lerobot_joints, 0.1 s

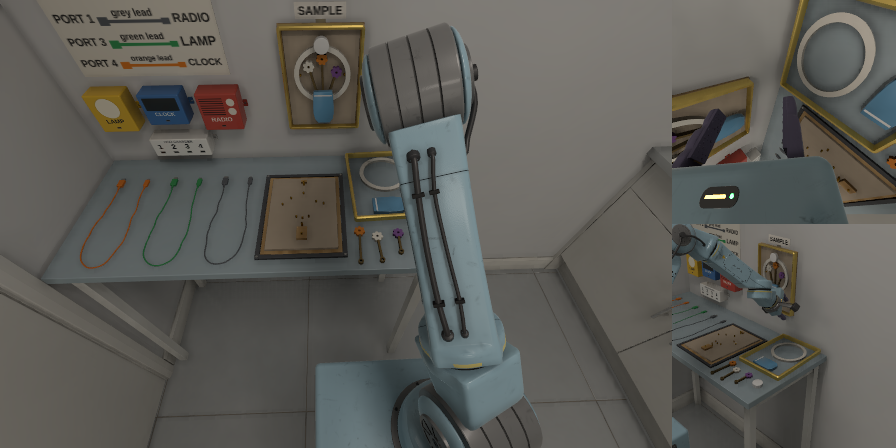R joints -23 37 -32 102 -88 -19 -10, 701 7 177, 68 1 -73, -65 -46 -61, 72. Torso joints 490. Camera 16 181 671, 62 -3 -78, -5 -100 0
{"j1.pos": -23.0, "j2.pos": 36.8, "j3.pos": -32.3, "j4.pos": 102.0, "j5.pos": -87.6, "j6.pos": -19.1, "j7.pos": -9.9, "grip.pos": 100, "t1.pos": 490.2}

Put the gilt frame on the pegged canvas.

{"j1.pos": -24.8, "j2.pos": 40.0, "j3.pos": -33.0, "j4.pos": 99.6, "j5.pos": -95.7, "j6.pos": -23.3, "j7.pos": -13.6, "grip.pos": 100, "t1.pos": 489.9}
